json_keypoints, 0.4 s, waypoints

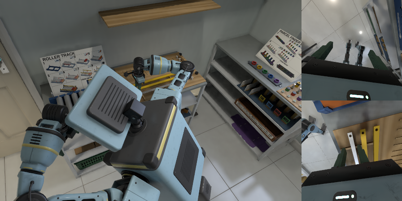R 318 -500 864, 0 0 -100, 71 -71 0, 34. L 413 129 1066, 0 0 -100, 0 -100 0, 110. Base. Camera -20 454 1880, 16 -64 -75, -95 -31 7
{"right": {"points": [318.1, -500.3, 984.5, 299.3, -481.2, 864.4, 337.6, -519.7, 864.6]}, "left": {"points": [412.8, 128.8, 1185.7, 412.9, 63.7, 1065.8, 412.7, 193.7, 1065.7]}, "base": [0.0, 0.0, 0.000]}

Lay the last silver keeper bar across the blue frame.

{"right": {"points": [206.0, -610.7, 969.5, 186.7, -592.2, 849.4, 225.0, -630.7, 849.6]}}
